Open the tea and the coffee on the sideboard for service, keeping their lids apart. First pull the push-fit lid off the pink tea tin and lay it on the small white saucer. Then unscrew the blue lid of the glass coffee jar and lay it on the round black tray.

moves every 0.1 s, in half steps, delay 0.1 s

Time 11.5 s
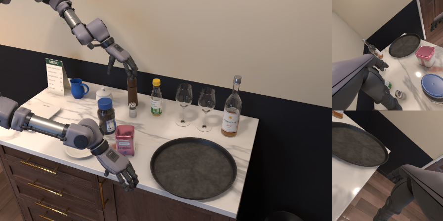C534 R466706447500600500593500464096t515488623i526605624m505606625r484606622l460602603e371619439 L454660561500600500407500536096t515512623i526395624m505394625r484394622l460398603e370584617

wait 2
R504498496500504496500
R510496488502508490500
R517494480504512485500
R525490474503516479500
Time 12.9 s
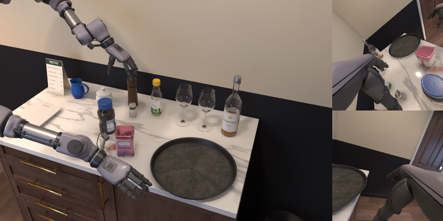C534 R482694433553584512570465437096t515488623i526605624m505606625r484606622l460602603e367624435 L454660560500600500407500536096t515512623i526395624m505394625r484394622l460398603e370584617

R511460486535496463500
R504464491537492466500e485514492
R498468496538488472500e484514495 Le500500500
R493474499537484479500e484514495
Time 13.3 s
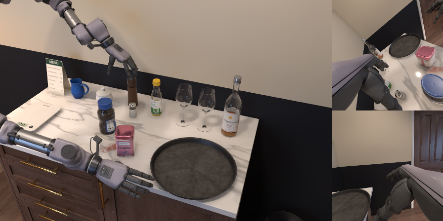C534 R485685430573561531561463430096t515488623i526605624m505606625r484606622l460602603e363628433 L454660560500600500407500536096t515512623i526395624m505394625r484394622l460398603e370584617

R487480500536482487500e484514495
R483484502534482492500
R483490502530484496500
R483496502525486501500
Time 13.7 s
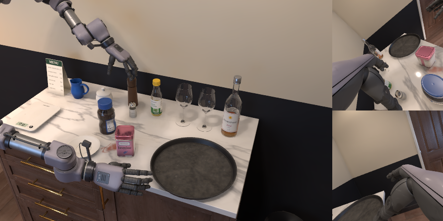C534 R483680431573542554566473430096t515488623i526605624m505606625r484606622l460602603e360630432 L454660560500600500407500536096t515512623i526395624m505394625r484394622l460398603e370584617

R485498501521488503500
R486498503517490503500
R488500499513492503500
R493500499508496503500
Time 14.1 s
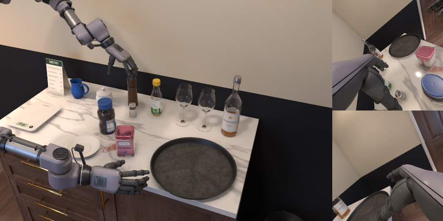C534 R479679432567533566573485433096t515488623i526605624m505606625r484606622l460602603e358632431 L454660560500600500407500536096t515512623i526395624m505394625r484394622l460398603e370584617

hold
hold
hold
R499496498503498501500 L504496487497500495500
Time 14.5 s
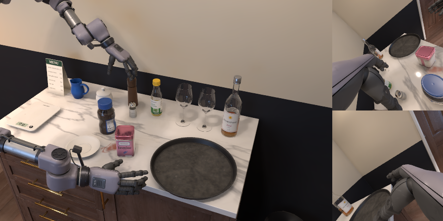C534 R478679432566531569574488434096t515488623i526605624m505606625r484606622l460602603e357632430 L454660561500600500407500536096t515512623i526395624m505394625r484394622l460398603e370584617

R501490497504496500500 L512492470495502489500
R498486492506496499500 L518490437492506484500
R500482491508496498500 L524484414491510482500
R500482491507496501500 L527480393489514483500
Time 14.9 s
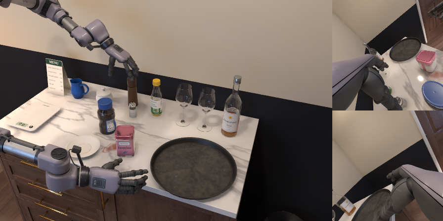C534 R478677432564529571576490435096t515488623i526605624m505606625r484606622l460602603e357632430 L456658554507600497407507537096t515512623i526395624m505394625r484394622l460398603e363604611

R503480492507496501500 L528474386491516487500
R501480493506496499500 L530468380492518488500
R499480489506498499500 L529466383493518490500
R497478490507498501500 L533472383498516496500
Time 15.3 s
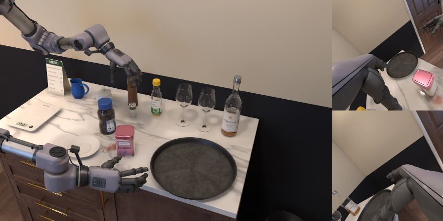C534 R478673430562525574578493437096t515488623i526605624m505606625r484606622l460602603e357633429 L462653530516598488414520546096t515512623i526395624m505394625r484394622l460398603e364635582

R500474491507496501500 L538480383503514501500
R502472490506496499500 L542482378503512505500
R500474491 L543484380503510510500
R497480495504500500500 L545482379503510510500
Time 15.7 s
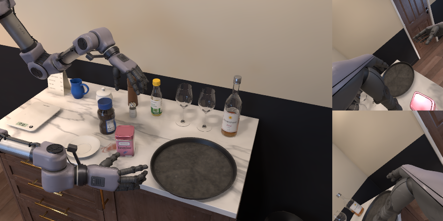C534 R478667428561522577579496439096t515488623i526605624m505606625r484606622l460602603e356633428 L470648505515598486419520555096t515512623i526395624m505394625r484394622l460398603e375644544

R499482494 L543480380502510508500
R499484494 L540478382504510507500
R497484495502500499500 L538476383503510505500
R497484495 L535474382504508504500
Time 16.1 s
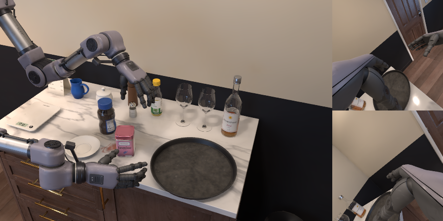C534 R478663427561521577579498438096t515488623i526605624m505606625r484606622l460602603e354634429 L479644479507599488422513562096t515512623i526395624m505394625r484394622l460398603e387635515

R496486496503498501500 L532474381506508504500
R497484495 L529474383507508501500
R497486495503500501500 L523476395508508498500
R496490497 L516480416507506496500
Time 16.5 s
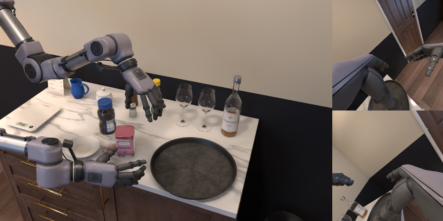C534 R477660425560519578579499439096t515488623i526605624m505606625r484606622l460602603e353635429 L485638454503600492426508567096t515512623i526395624m505394625r484394622l460398603e395620496

R496494497503500501500 L513486436505504497500
R497496499 L507494465
L503498487
hold
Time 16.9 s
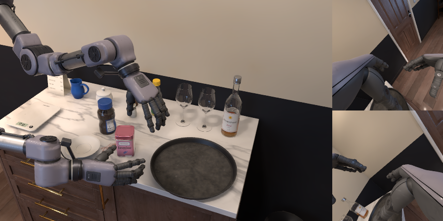C534 R477658425560518578579500439096t515488623i526605624m505606625r484606622l460602603e353635430 L488635440504600496429505570096t515512623i526395624m505394625r484394622l460398603e398610488

hold
hold
B499497505
B499490515
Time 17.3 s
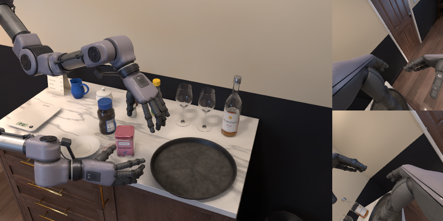C534 R477658425560518578579500439096t515488623i526605624m505606625r484606622l460602603e353636430 L488635439504600496429506570096t515512623i526395624m505394625r484394622l460398603e398610488

B498482527
B497475538
B496468549
B495461559
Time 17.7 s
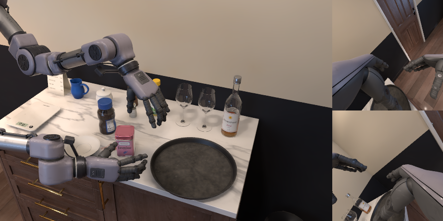C534 R478658431554518582583500445096t515488623i526605624m505606625r484606622l460602603e354635427 L488635446504600496424506565096t515512623i526395624m505394625r484394622l460398603e395610488

B495457566
B496453572
B496450577
B495448578
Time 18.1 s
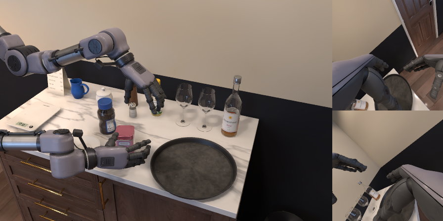C534 R478658446538518591592500462096t515488623i526605624m505606625r484606622l460602603e357635419 L485635463505600497413506549096t515512623i526395624m505394625r484394622l460398603e386610487

B495448579
B496448580
B496451576
B496454571
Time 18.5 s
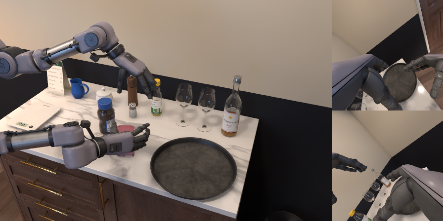C534 R475658465516518597599500484096t515488623i526605624m505606625r484606622l460602603e364635410 L478635483506600498404506527096t515512623i526395624m505394625r484394622l460398603e376610483

B496458565
B496462557
B496469547
B497477536
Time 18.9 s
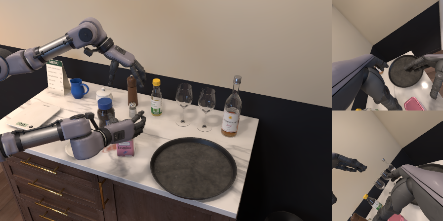C534 R469658480496518598600500504096t515488623i526605624m505606625r484606622l460602603e371635404 L468635498506600499401506508096t515512623i526395624m505394625r484394622l460398603e368610478

B498484526
B499491514
hold
hold
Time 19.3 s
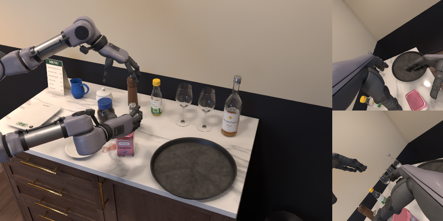C534 R466658485488518598599500512096t515488623i526605624m505606625r484606622l460602603e374635402 L463635504506600500400506500096t515512623i526395624m505394625r484394622l460398603e366610476

hold
hold
hold
R500506500e500506500 L500506500e500506500
R500518500e500518500 L500518500e500518500
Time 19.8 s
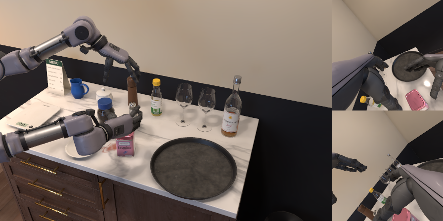C534 R466658485488518598599500512096t515488623i526605624m505606625r484606622l460602603e374636402 L464635504506600500400506500096t515512623i526395624m505394625r484394622l460398603e366610476

R500532500e500532500 L500532500e500532500
R500542500e500540500 L500542500e500542500
R500552500e502544499 L500552500e498548501
R500552500e504542498 L500554500e497546499
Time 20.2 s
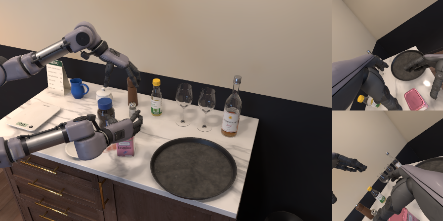C534 R466665485488518598599500512096t515488623i526605624m505606625r484606622l460602603e374641402 L464641504506600500400506500096t515512623i526395624m505394625r484394622l460398603e366616476

R500548500e502542499 L500548500e498546501
R500540500e500542500 L500540500e500542500
R500540500e500542500 L500540500e500542500
R500544500e500542500 L500544500e500542500
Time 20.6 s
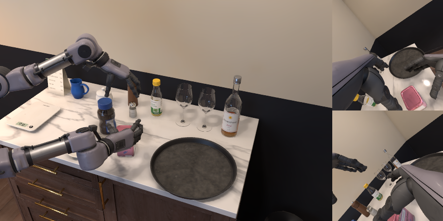C534 R466675485488518598599500512096t515488623i526605624m505606625r484606622l460602603e374650402 L464652504506600500400506500096t515512623i526395624m505394625r484394622l460398603e365625476

R500544500e500542500 L500542500e500542500
R500542500e500542500 L500540500e500542500
R500540500e500542500 L500538500e500542500
R500540500e500542500 L500540500e500542500
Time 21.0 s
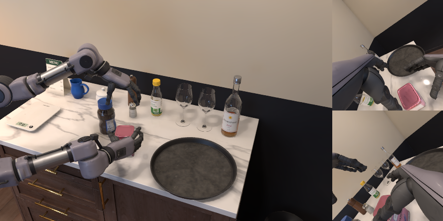C534 R466684485488518598599500512096t515488623i526605624m505606625r484606622l460602603e374659402 L464661504506600500400506500096t515512623i526395624m505394625r484394622l460398603e365634476

R500540500e498542501 L500540500e500542500
R500542500e500542500 L500542500e500542500
R500542500e500544500 L500542500e500542500
R500534500e496544502 L500534500e503540501
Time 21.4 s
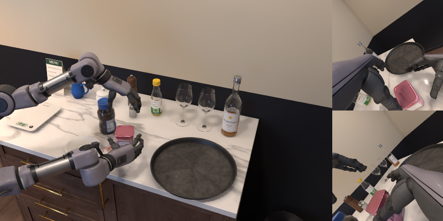C534 R466693485488518598599500512096t515488623i526605624m505606625r484606622l460602603e374668402 L464670504506600500400506500096t515512623i526395624m505394625r484394622l460398603e365643475

R500522500e495536503 L500522500e503532501
L500508500
hold
hold
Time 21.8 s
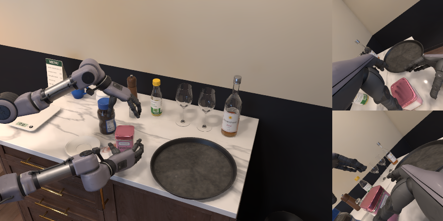C534 R466698485488518598599500512096t515488623i526605624m505606625r484606622l460602603e374675402 L463675504506600500400506500096t515512623i526395624m505394625r484394622l460398603e366650476

hold
R500502500
R499502503 L500504500
R497508513500502500500 L500516500
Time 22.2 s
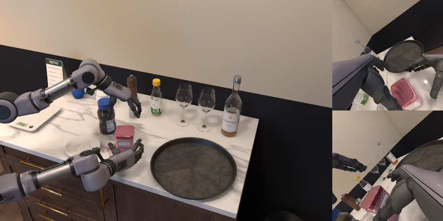C534 R466698485488518598599500512096t515488623i526605624m505606625r484606622l460602603e374675402 L463675503506600500400506500096t515512623i526395624m505394625r484394622l460398603e366650475

R495514525 L500530500
R493518539502502499500 L499546503
R493522548502504499500 L501554502
R495522552 L500558500
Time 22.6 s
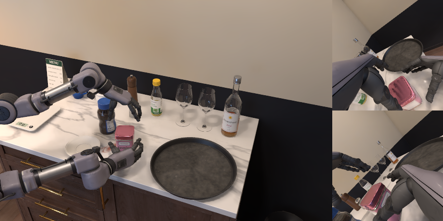C534 R465700490490518598599500511096t515488623i526605624m505606625r484606622l460602603e375673405 L463680504506600500400506500096t515512623i526395624m505394625r484394622l460398603e365651476

R495522547 L500554500
R498518537 L500544500
R498514528 L500534500
R497510521 L500526500
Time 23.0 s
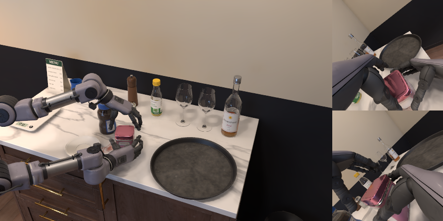C534 R464705500491517598600500509096t515488623i526605624m505606625r484606622l460602603e380668410 L464691504506600500400506500096t515512623i526395624m505394625r484394622l460398603e363654476

R497508517 L500522500
R498506510 L500514500
L500504500
hold
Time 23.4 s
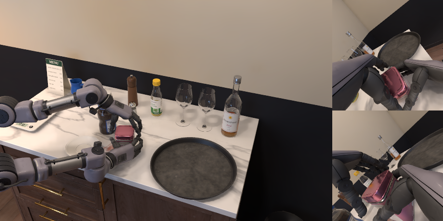C534 R464706504491517598600500509096t515488623i526605624m505606625r484606622l460602603e384664411 L464696504506600500400506500096t515512623i526395624m505394625r484394622l460398603e362654476

hold
Rt500502501i500499501m500498500r500498500l500499501 Lt500499501i500501501m500502500r500502500l500501501
Rt500505501i500495501m500495500r500495500l501497502 Lt500496501i500505501m500505500r500505500l501503502
Rt500504501
Rt500504501i500496500m500495500r500495500 Lt500496501i500504500m500505500r500505500
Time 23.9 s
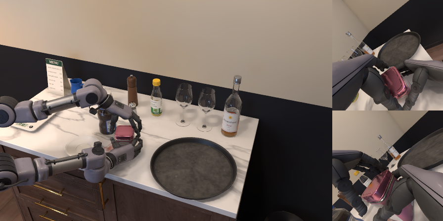C534 R464707503491518598600500509096t515491624i525600626m505603625r484603622l461600604e384664411 L463696504506600500400506500096t515510624i525400626m505397625r484397622l461400604e362654476

Rt500506500i500501499m500495500r500495500l501496502 Lt500494500i500499499m500505500r500505500l501504502
Ri501507498m500495500r500495500l501496502 Lt500494500m500505500r500505500l501504502
R500500500m500495500r500495500l501496502 Lt500495500i500496498m500505500r500505500l501504502
Rt500505500m500495500r500495500l501496502 Lt500495500m500505500r500505500l501504502
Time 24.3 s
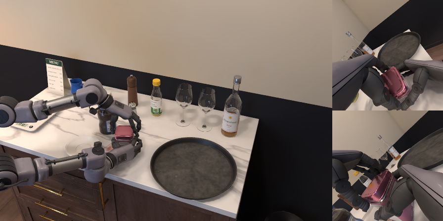C534 R464706503491518598600500509085t515498624i525598627m505597625r485597622l462595607e384664411 L464696504506600500400506500084t515503624i525405627m505403625r485403622l462405607e362654476

Rt500506500m500495500r500495500l501496502 Lt500499500m500505500r500505500l501504502
Rt500506500m500495500r500495500l501496502 Li501492498m500505500r500505500l501504502
Rt500505500m500495500r500495500l501496501 Lm500505500r500505500l501504501
Rt499500500m500495500r500495500l501495501 Lt500488501i500498499m500502500r500499500l500499499
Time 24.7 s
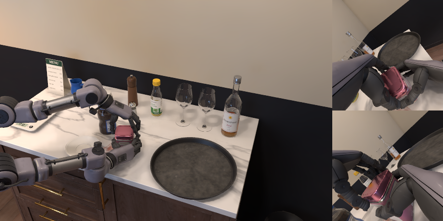C534 R464707503491518598600500509079t515503624i526602625m505591625r485591622l463590609e384664411 L463696504506600500400506500083t515502624i525401627m505407625r485409622l463410609e362654476

Rt500499500m500495500r500495500l501495500 Lt501467499i499513503m500508500
Rt500511501i500497501m500498500r500503500l499503499 Lt503448492i498525504m500513499
Rt501532497i499486503m500493499r500503500 Lt503446488i498525502m500518498r500504500
Rt503550489i498475503m500487498 Lm500520497r501509500
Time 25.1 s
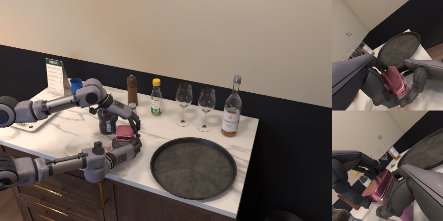C534 R464706503491518598600500509076t515505625i525601626m505590625r485590622l463588609e384664411 L463696504506600500400506500076t515496625i525404627m505406626r485407622l463409608e362654476

Rt504551485i498474502m500481497r501491500 Lt505449488i498524501m500522497r501510500l500500501
Rt505550485i499478501m500478497r501488500l500499501
Ri499480501m500477497l500498501
Rt506550484i499480501
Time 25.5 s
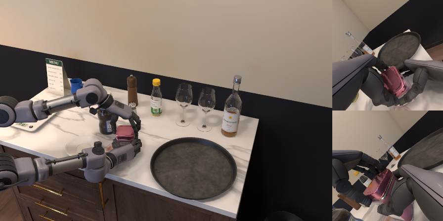C534 R464706504491518598600500509068t514509625i525593628m505591625r485591622l463591608e384664411 L464696504506600500400506500075t514496625i525405627m505405625r485408621l463408608e362654476

Ri499480501r501489500l500497501
hold
R500502500 L500494500
L500488500
R502504499 L502482499
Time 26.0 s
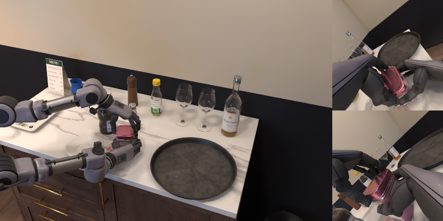C534 R463707504491518598600499509068t515508624i525592628m505591625r485590622l463589609e384664411 L463696504505600500400505500075t514496625i525405627m505406625r485408621l463409608e362654476

L502478499
L502478499t505449488r500508500
L497486499
Rt503552484i499482501l499500500 L500480500
